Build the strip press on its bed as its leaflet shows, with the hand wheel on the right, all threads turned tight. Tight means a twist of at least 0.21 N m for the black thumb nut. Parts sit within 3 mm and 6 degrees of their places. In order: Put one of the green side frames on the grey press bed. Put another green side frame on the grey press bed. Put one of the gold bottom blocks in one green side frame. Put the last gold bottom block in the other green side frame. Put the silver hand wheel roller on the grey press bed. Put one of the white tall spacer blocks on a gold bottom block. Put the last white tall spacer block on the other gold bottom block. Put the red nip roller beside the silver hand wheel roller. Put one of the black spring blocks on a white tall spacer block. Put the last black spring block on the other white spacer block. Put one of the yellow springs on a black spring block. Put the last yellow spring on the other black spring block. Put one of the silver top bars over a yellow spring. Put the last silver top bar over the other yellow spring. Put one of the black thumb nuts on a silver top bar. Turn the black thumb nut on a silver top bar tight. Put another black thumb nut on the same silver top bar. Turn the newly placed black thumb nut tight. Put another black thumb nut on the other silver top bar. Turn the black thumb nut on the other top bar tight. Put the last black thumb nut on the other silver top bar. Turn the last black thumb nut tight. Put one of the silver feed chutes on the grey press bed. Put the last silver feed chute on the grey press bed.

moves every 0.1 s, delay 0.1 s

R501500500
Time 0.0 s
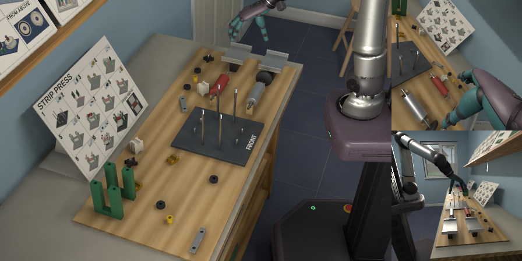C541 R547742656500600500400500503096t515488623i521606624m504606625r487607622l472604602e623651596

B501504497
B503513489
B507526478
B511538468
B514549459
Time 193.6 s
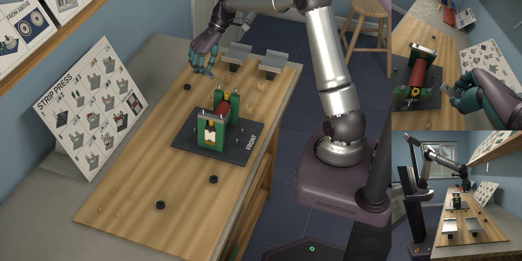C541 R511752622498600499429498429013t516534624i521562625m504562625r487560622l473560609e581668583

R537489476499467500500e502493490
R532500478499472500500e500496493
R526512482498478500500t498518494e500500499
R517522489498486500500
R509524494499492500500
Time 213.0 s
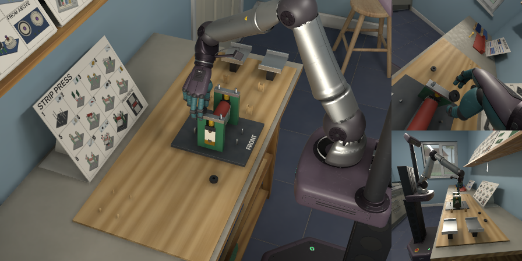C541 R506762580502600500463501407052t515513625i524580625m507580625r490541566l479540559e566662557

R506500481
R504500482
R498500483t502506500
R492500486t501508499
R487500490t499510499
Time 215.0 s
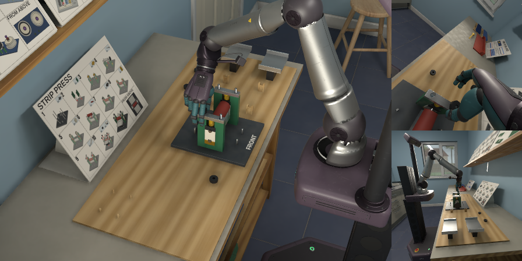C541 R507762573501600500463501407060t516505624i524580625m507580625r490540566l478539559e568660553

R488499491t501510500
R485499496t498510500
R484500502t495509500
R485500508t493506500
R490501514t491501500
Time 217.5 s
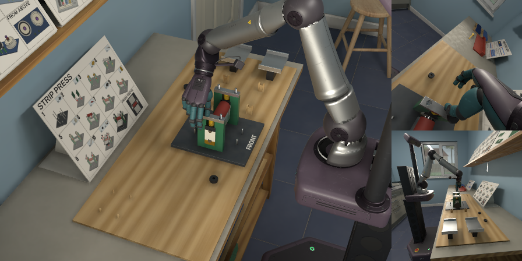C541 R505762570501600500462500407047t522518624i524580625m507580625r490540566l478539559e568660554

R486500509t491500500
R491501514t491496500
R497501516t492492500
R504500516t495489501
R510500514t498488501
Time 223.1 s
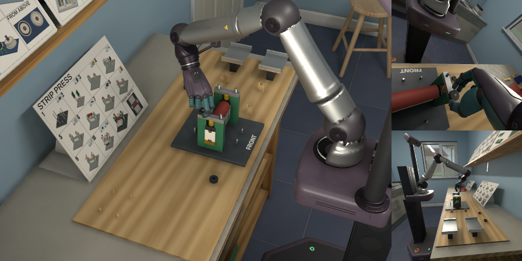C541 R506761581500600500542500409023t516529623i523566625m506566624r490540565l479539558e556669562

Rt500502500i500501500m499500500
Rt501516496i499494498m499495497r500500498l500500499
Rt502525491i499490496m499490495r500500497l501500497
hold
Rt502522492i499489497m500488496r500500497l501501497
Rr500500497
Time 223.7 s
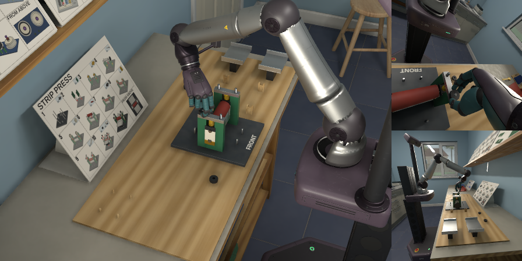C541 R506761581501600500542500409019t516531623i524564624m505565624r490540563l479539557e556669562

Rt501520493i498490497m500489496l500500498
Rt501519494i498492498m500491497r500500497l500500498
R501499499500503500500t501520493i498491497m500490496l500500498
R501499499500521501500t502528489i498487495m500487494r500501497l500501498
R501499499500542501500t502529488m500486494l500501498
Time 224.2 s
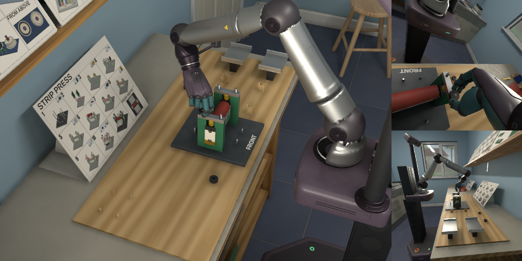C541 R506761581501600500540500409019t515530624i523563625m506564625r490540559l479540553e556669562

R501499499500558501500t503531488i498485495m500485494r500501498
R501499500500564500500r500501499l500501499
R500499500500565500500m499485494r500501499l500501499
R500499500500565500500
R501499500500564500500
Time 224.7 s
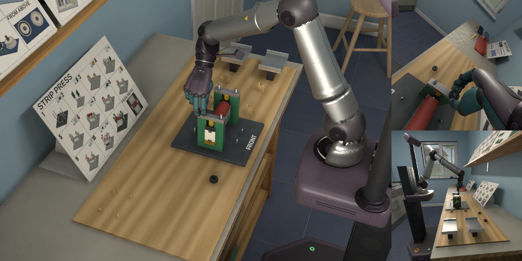C541 R506761581501600500457501410018t515530624i524562625m507564625r490542557l478542551e566662558

R501499500500563501500t503531487r499501499
R501499500501559501500
R501499500501554501500
R500499500501548500500
R500499501500541500500t505524492i498490497m500488496
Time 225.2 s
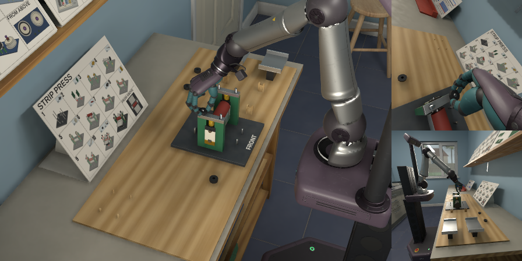C541 R507761581501600499402501483018t511530624i524562625m506564625r489542556l478542551e582653544

R500499502500527500500t503508498i499497499m500496499
Rt502499500i500502500m500501500
Rt503497500i500504500m499503499
Rt503496500i500505500m500505499
Rt503493500i499508500m500506500r500500503l501498504
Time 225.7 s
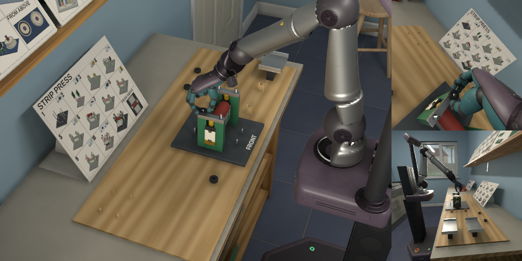C541 R506761581501600499400501507025t513527624i524566625m506567625r489542556l478542551e586652541

Ri499506500r500499504l500499503
Rt502497500r500498507l501498506
R501500499500497500500r500500504l500499503
R501500499500480500500r500500504l500500503
R501500500500462500500l500500502e483506520
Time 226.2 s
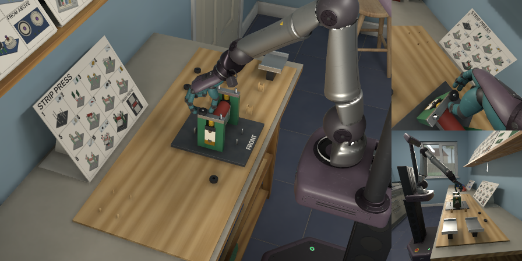C541 R506761581501600499400501504035t515522624i523572625m506571625r490541563l478539557e586652541

R501499501500447500500r500500502l501499502
R501499501500442501500l501500501
R501499500499440501500r500499501l501500501
R501500500499440500500
R502500500499440500500r500499501l500500501
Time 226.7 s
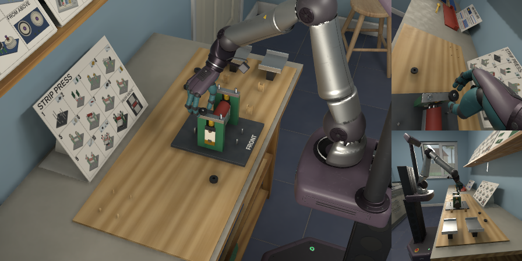C541 R506761581500600501426501433035t515522624i523572625m506571625r490541565l479539559e576656551

R502500500500444500500
R502500500499460500500
hold
hold
Rt500504500i500496500m500496500
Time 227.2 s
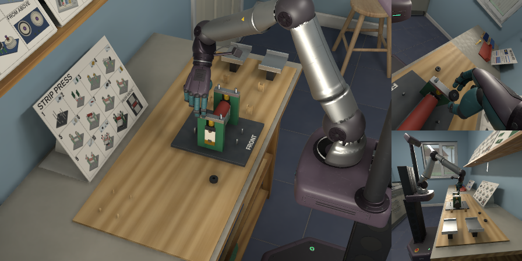C541 R506761581500600500478500402035t515522624i523572625m506571625r490540566l478539560e564664559

R501499500i500492500
Ri500497500m500496500
Rt500503500i500497500m500496500
Rt500503500i500497500m500496500
hold
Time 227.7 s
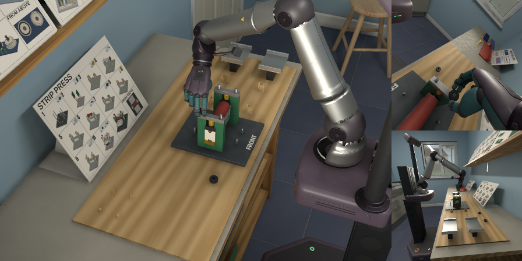C541 R506761581500600500478500402025t515526624i523566625m506566625r490540566l478539560e564664559

Rt500503500i500499500
Rt501515496i499495498m500494497r500500498l501500498
Rt502526491i498490496m499489495r500500497
Rl501500497
Rt502523492i499489497m499488496r500500497
Rm500489496r500500497l501500497
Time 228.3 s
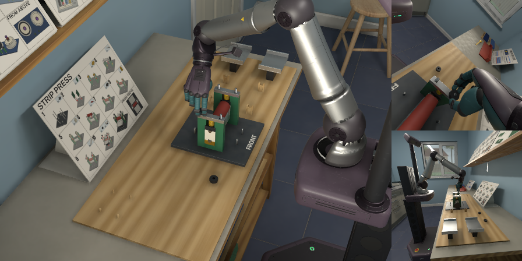C541 R506761581500600500478500402019t516529624i523564624m505563624r490540563l479539557e564664559

Rt501518495i499491498m500491497
Rt500513497i499495499m500494498r500500497l500500498
R501500500501502500500t500514496i499494498l500500498
R501500500501516500500t501520493i499491497m500491496r500501497l500500498
R501500500500532500500t501521493m500490496l500501498
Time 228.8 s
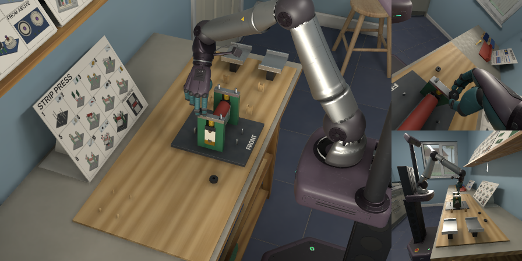C541 R506761581501600500474501403020t515529624i524563625m506563625r490540559l479539553e565663558

R501499500500544500500t502523493i498490497m500489496
R500499500500548500500t503524492i498490497m500487495r500501499l500501499
R500499500500546500500t506527491i498489497m499485494l500501499
R500499501500542501500t508530489i498488496m499483493r500501499
R500499502501536501500t510532487m498482492r500501499l500501499
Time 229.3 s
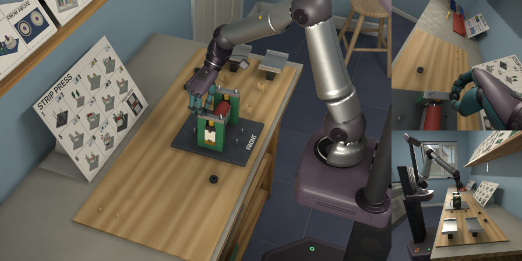C541 R507761580501600499425500434018t509529624i524560624m507564625r490541557l478541551e572658552

R500500502501530500500t512531487
R500500502501520500500t513531487r499501499
hold
Rt515530488i497488496
hold
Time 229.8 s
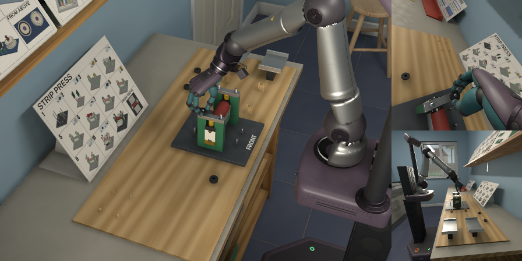C541 R507761580501600499407500463016t509531623i525560625m505564625r489542556l478542551e579655546

hold
R500499502500510500500t516530487i496488495r500501500
R500499502500520500500
R500499502501526500500
R500499502501526500500
R500499503501524500500t515531487
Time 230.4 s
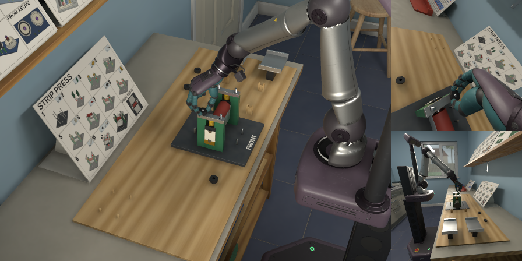C541 R507761580501600499402501482017t511530623i524560625m505564625r490543556l478542551e583653543

R500499503501522500500
R500499503501515501500
Rt516531486m500481491
R500499504500504500500
hold
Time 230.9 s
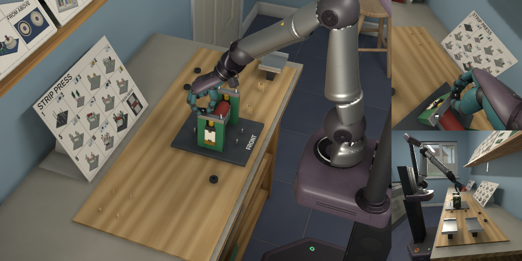C541 R507761580500600500400500504017t511530624i524560624m505564625r490543556l478542551e586652541

Rt517531486
hold
R500499504501503500500
R500499504501511500500t518532486i497487495
R501500504501520500500
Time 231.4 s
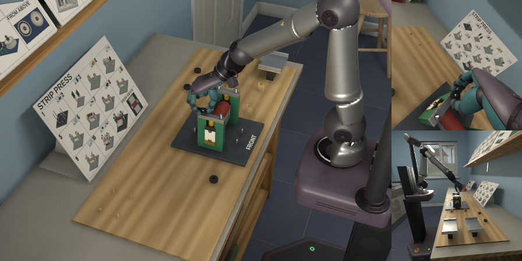C541 R507761580501600499400501505017t511530624i524560624m505564625r490543556l478542551e586652541

R501500504501526500500
R501500503500526500500
R501500505501525500500t505527488i497487495m501477490
R504499505501522500500t491510496i498490496m501482493
R505499503501515500500t491509496i498488496
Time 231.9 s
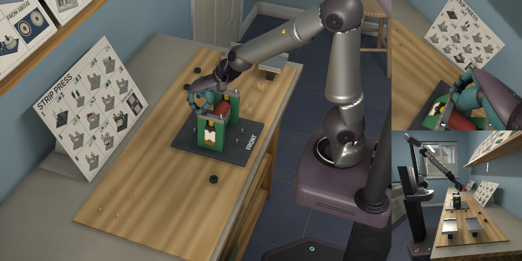C541 R505761580500600499406501535000t529551616i523557624m507561624r490543556l478542551e587652536

Rt491510496i498488496m496484493
Rt492511495i498488496m497482492
Ri498488496
Rt493512494i498487495m499481491
Rt495512494
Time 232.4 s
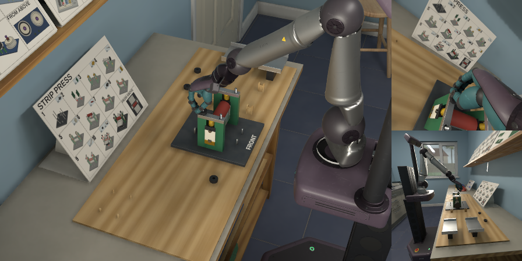C541 R505761580499600500412500547000t526551618i523555624m504560626r490543556l478542551e587652533

Rt494502499i499494497m500489494r500499502l500499501
Rt492484505i500507500m495501498r500499504l501498505
R507501501500500499500t490471506i502515500m496511499r501496507l500499506
Rt489467507i501513501m499512500r500498507l501499507
Rt487465506i500510501m499511500r500499505
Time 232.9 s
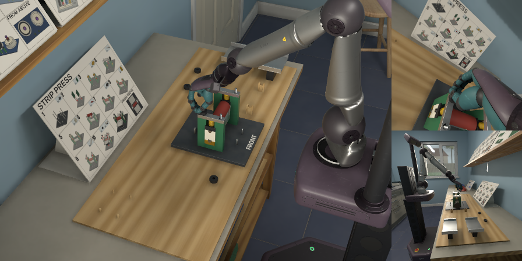C541 R505761580499600500412500548001t529547619i524562625m507563625r490541560l478540555e587652533

Rt486469503m499504500r500501503l501499503
Rt492492500r500500502
Rt497505500m500499500
Rt500509500
Rt502507500
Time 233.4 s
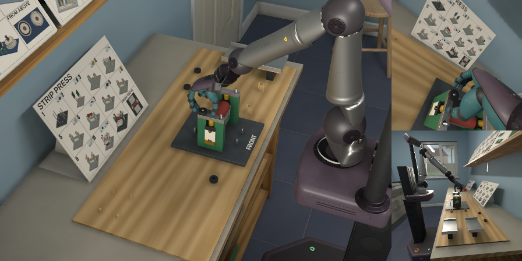C541 R506761581500600500412500548041t513516624i524572626m506573625r490540566l479539560e587652533

hold
hold
hold
R501500500500498500500
R501500500500490500500e500499508
R501500501500480500500
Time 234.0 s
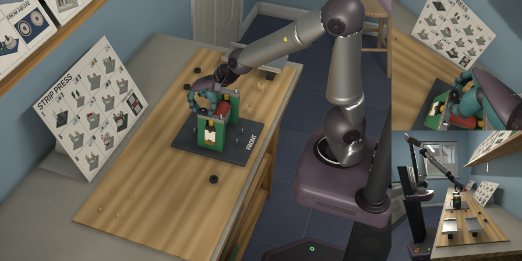C541 R506761581500600500411500546037t515521624i524572626m506572625r490540566l479539560e587652533

R501499501500473500500
R501499501500470501500
R501498500500462501500
R500499500500451501500
R500499501500443500500
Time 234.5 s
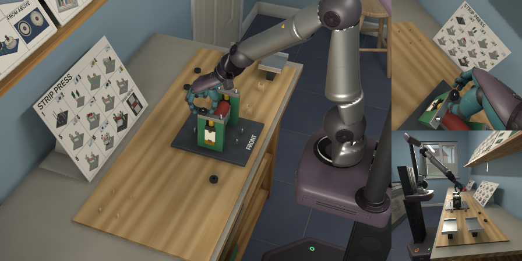C541 R507762581501600500401501512037t515521624i524572626m506572625r490540566l479539560e586652540

R500499501499439500500e460515524
R502500501499438500500
R502500500499438500500
R502500500499438500500
R503500500500439499500
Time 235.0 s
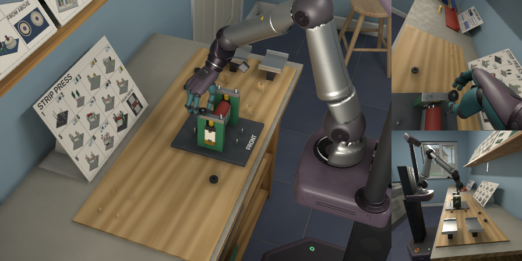C541 R506761581500600500428500431037t515521624i524572626m506572625r490540566l479539560e571658550

R503500501500454499500
R502500501500474499500
R502500500
Rt500503500i500496500m500497500
Rt500509500i500494500m500495500
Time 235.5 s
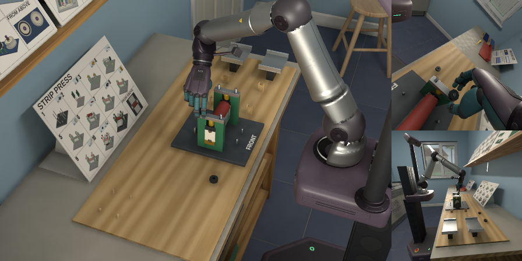C541 R506761581500600500479500402036t515521624i524572626m506572625r490540566l479539560e562664556

Rt500504500
Rt500504500i500494500m500495500
Rt500499500m500495500
Rt500505499i499497499m500498499r500500499l500500499
Rt501515496i499494498m500496498r500500497l500500498
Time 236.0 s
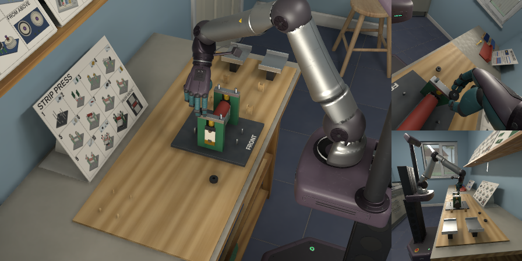C541 R506761581500600500479500402024t515526624i524564626m506565625r490540566l479539560e561664556

Rt501517496i499494498m500496498l501500497
Rt501516496i499492498m500494498r500500497
Rm500493498r500500497l501501497
Rt501514496m500494498r500500497
Rt501513496i499493498r500500497l500500498
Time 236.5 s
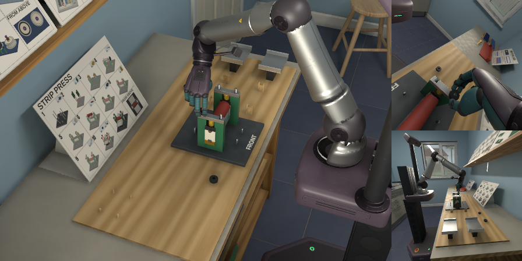C541 R506761581500600500479500402020t515529624i524563625m506564624r490540562l479539556e561664556

Rt500512497m500496499r500500497l500500498
Rt500511497i499494498l500500498
R501499500500501500500t500512497r500501498l500501498
R501499500500513500500t501521493i498490496m499491496
R501499500500529500500t502527490i498486495m499488495l500501499
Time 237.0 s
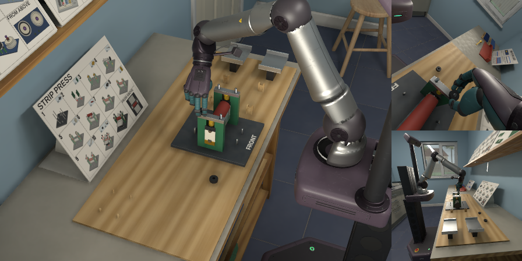C541 R506761581500600500478500402020t515528624i524563625m506564625r490540558l479540553e561664556

R500499500500543500500t503528489r500501499l500501499
R500499500500548501500t504530488i498485495m500486494
R500499501500547501500t507531488m499485494r499501499l500501499
R499499501501543501500t510531488i497488496m499484493r499501499
R499499501501537500500t513530488
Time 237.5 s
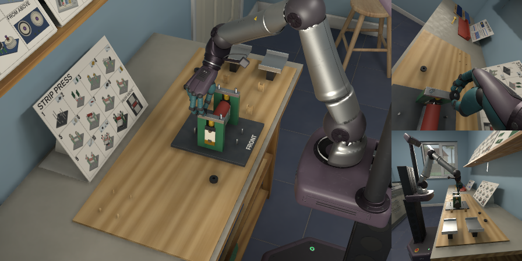C541 R507762581501600500431500428016t508531623i525559624m506565625r490541557l478542552e570659550

R499498502501532500500t516529488r500502499
R499498503500522500500t519529488i496490496m499483492
R499498503501513501500t521530488
hold
Rt523530488
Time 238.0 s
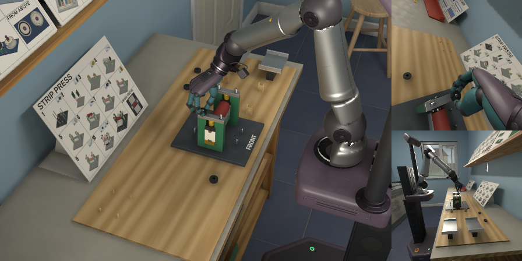C541 R507762580501600499408500462014t503532622i525557624m506565625r490543556l478542551e577655544

R498499504t524530487
R498499504500502500500t525531487m499481492
R498499504500509500500
R498499504501519500500
R498498504501525500500
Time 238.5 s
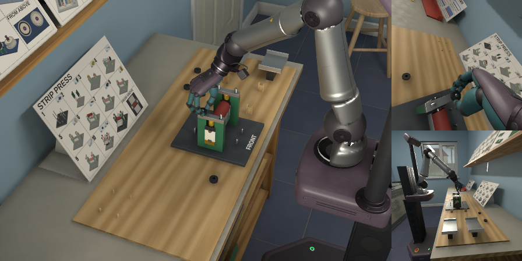C541 R507762580501600499407500463014t504532623i525557624m506565625r490543556l478542551e578655544

R498498504501527501500t525531486i496490495
R498499505501526501500
R498499505501524501500
R499498507501518500500t515530486i497493497m500480490
Rt492514494i498490497m500485494
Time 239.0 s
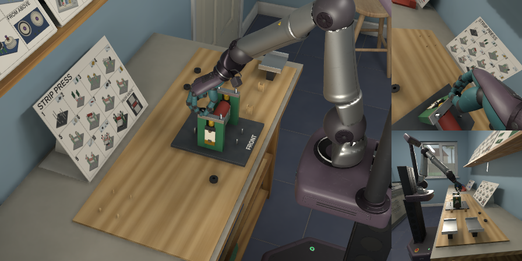C541 R506762579500600499400500497000t527547618i523555623m505563625r490543556l478542551e583653540

R505499505t490509497
R505499504501502500500t491509497i499488496m499487495
Rt492511495i499486495m499485493
hold
R505500505t494511495m499484493
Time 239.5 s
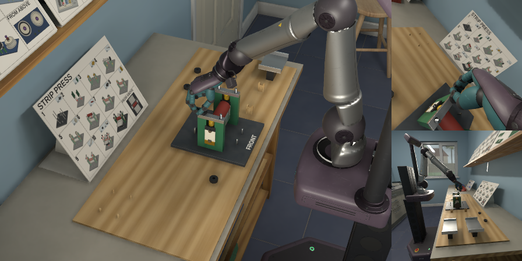C541 R505761580500600499400500505000t528551618i524557625m507561625r490543556l478542551e585652539

Rt493504498i498491496m499489495r500499501l501499501
Rt492485505i499504500m499502499r500500504l501498503
Rt490470507i500513500m500512500r500496507l501497506
Rt489469507i501513501m500514500r500498508l501498506
Rt488465507i500514501m500512501l500499504
Rt487468504m500505501l500500503
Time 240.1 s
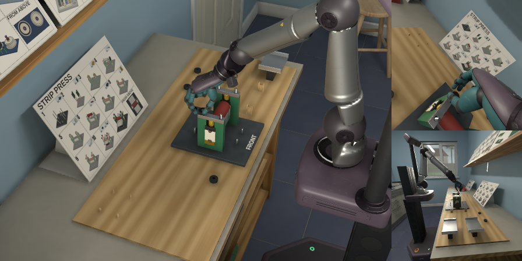C541 R507761581500600500400500506033t520525624i524571625m506575625r490540564l479539558e585652539

Rt491486500m500501500r500500502
Rt497501500
Rt500507500
Rt502506500
hold
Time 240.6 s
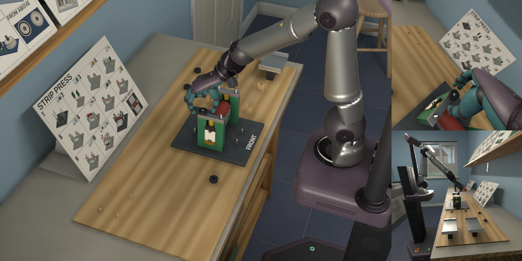C541 R506761581500600500400500506044t514516625i524575626m506576625r490540566l479539560e585653539

hold
R501488500
R502478498500499500500
R504474488500492500500
R507482475500485500500
R509505464500478500500
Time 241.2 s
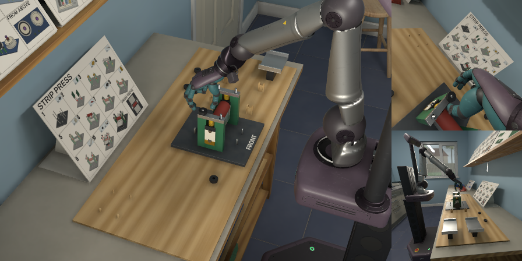C541 R507755579500600500400500501043t515518624i523575626m506576625r490540566l479539560e591651537

R510527457500474500500
R511544453500471500500
R511549453499471500500
R512550452499471500500
R512550453499471500500
